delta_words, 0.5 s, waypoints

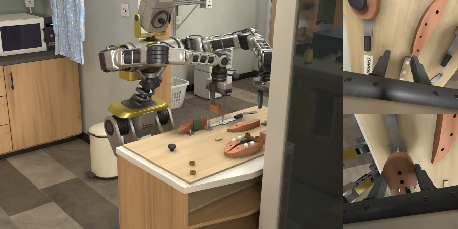R 203 623 1876, 0 100 0, 63 0 -77, 55. L 394 602 1817, 0 100 0, -63 0 77, 44. Base. Camera 712, 0 33 94, 100 -1 0

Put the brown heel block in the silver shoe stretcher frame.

R right 18 down 7 away 15 tipaway 0 close 10 L right 0 B500500500
